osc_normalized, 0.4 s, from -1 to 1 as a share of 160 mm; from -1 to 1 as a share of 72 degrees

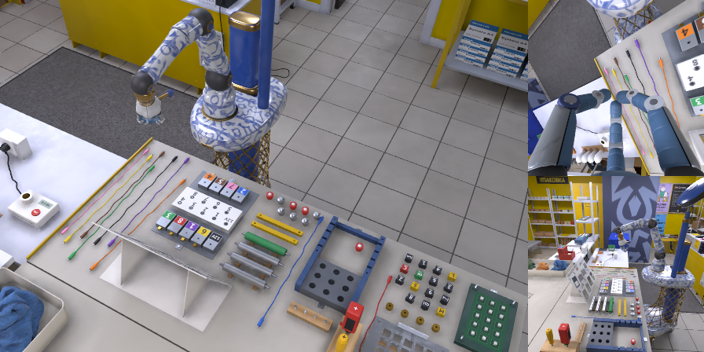R 418 -69 1139, -33 -20 -92, 79 49 -38, 8, tips 0 -17 145, 8 5 144, -8 5 144. Base. Camera 1536 928 2382, -62 -29 -72, -46 88 4

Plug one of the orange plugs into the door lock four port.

[0.072, 0.121, -0.298, -0.023, 0.050, -0.153, 0.92, 0.000, 0.038, -0.011, -0.043, -0.019, -0.018, 0.043, -0.020, -0.018, 0.000, 0.000, 0.000]
